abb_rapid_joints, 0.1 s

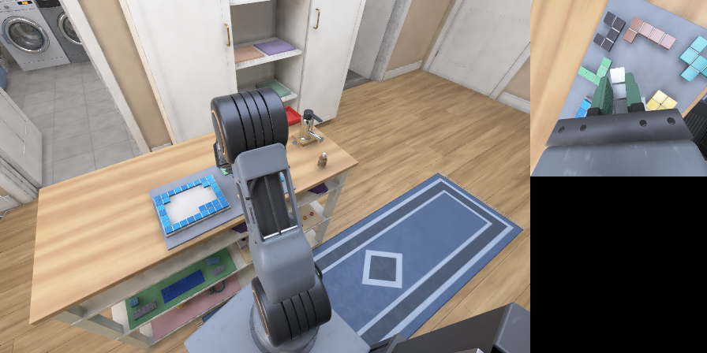R joints 20 29 115 -83 19 -59, 520 -230 911, 39 -48 -79, -87 -47 -15, 22. Torso joints 480. Base. Camera -1 114 1514, 50 -45 -74, -67 -74 0
MoveAbsJ [20.0,28.7,114.8,-82.6,18.5,-58.9], vmax, fine, tool0;
g_MoveTo 22.0;
Set_torso [480.2];
Set_base [0.0,0.0,0.0];

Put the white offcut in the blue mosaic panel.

MoveAbsJ [20.0,28.8,114.9,-82.8,18.5,-58.6], vmax, fine, tool0;
g_MoveTo 12.1;
